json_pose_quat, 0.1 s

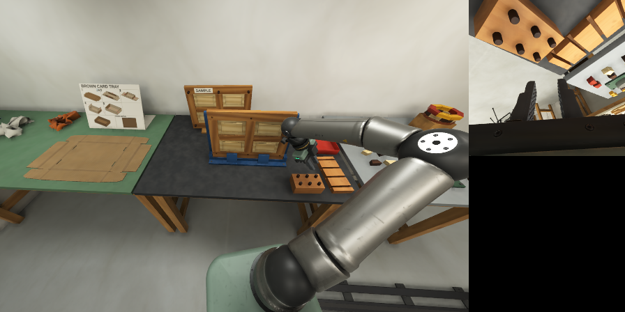R 399 -283 170, -27 -57 -78, 65 -70 29, 28. Base. Head -9 47. Camera 11 137 705, 67 -11 -73, -16 -99 0
{"arm": {"position": [0.399, -0.283, 0.170], "rotation": [0.240, 0.893, 0.300, -0.234], "gripper": 0.028}, "base": [0.000, 0.000, 0.000], "head": [-0.159, 0.819]}

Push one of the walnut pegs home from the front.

{"arm": {"position": [0.392, -0.291, 0.162], "rotation": [0.208, 0.923, 0.233, -0.225]}}
